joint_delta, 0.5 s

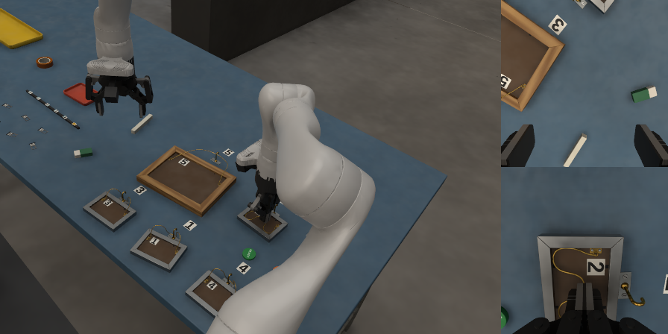R joints 11 54 -39 61 32 75 47, 601 -52 34, 0 0 -100, 100 6 0, 0. L joints -18 19 -25 92 9 71 124, 479 324 164, 0 0 -100, -74 68 0, 85. Camera 22 -445 807, 58 46 -67, 69 -72 11

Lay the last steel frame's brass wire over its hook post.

R514503501417492566531501
